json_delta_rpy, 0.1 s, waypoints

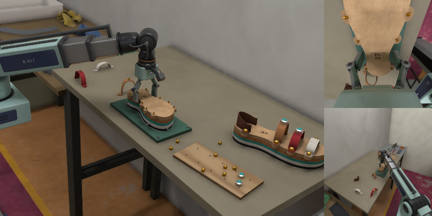R 497 -398 74, 0 -1 -100, -100 0 0, 74. Base. Camera -339 -1517 795, 56 68 -48, 79 -61 7

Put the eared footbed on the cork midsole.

{"arm": {"position": {"x": 0.6, "y": 0.8, "z": 2.0}, "rotation": {"roll": 0.4, "pitch": -0.2, "yaw": 0.0}}, "base": {"forward": 0.0, "left": 0.1, "turn_left": 0.0}}
